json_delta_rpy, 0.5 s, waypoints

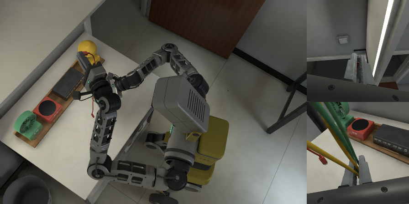R 493 -101 164, 73 41 -54, 49 -87 0, 6. L 516 -47 587, 75 -66 3, -22 -20 95, 7. Base. Camera 214 473 1516, 0 -42 -91, -96 -27 12

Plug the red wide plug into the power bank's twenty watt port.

{"right": {"position": {"x": -0.1, "y": -0.1, "z": 0.3}}, "left": {"position": {"x": 0.0, "y": 0.1, "z": 0.1}, "grip": 0.00}}
